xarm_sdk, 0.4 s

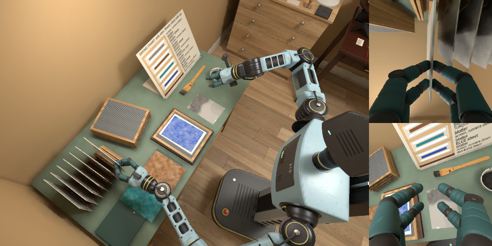R 504 -301 1052, 67 -5 -74, -38 -88 -28, 24, tips 18 -20 131, 19 20 131, -19 20 131, -19 -20 131. L 738 215 978, 98 -17 -9, 16 99 -2, 0, tips 19 7 130, 19 -6 130, -19 -7 130, -19 6 130. Base. Camera 428 355 1853, 13 -44 -89, -93 -36 4
right.set_servo_cartesian([503.6, -301.3, 1051.5, -159.3, -37.5, -36.2])
right.set_gripper_position(181)
right.move_thumb(18.2, -19.8, 131.2)
right.move_index(18.6, 20.2, 131.1)
right.move_middle(-18.6, 20.1, 130.8)
right.move_ring(-18.6, -19.8, 130.8)
left.set_servo_cartesian([738.1, 215.3, 978.4, -168.3, 84.8, -177.8])
left.set_gripper_position(0)
left.move_thumb(18.6, 6.9, 130.0)
left.move_index(18.6, -5.8, 130.4)
left.move_middle(-18.6, -7.2, 130.3)
left.move_ring(-18.6, 5.6, 130.3)
base.move(0.0, 0.0, 0.0)

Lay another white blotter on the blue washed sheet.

right.set_servo_cartesian([503.3, -301.3, 1051.7, -159.1, -37.6, -36.3])
right.set_gripper_position(184)
right.move_thumb(18.2, -19.5, 131.2)
right.move_index(18.6, 20.4, 131.2)
right.move_middle(-18.6, 19.3, 131.3)
right.move_ring(-18.6, -19.7, 130.7)
left.set_servo_cartesian([689.2, 180.6, 1021.6, -114.1, 67.9, -121.1])
left.move_thumb(18.6, -7.7, 122.1)
left.move_index(18.6, 15.7, 117.3)
left.move_middle(-18.6, 14.1, 118.0)
left.move_ring(-18.6, -16.1, 116.8)
base.move(-0.2, -0.2, 0.0)
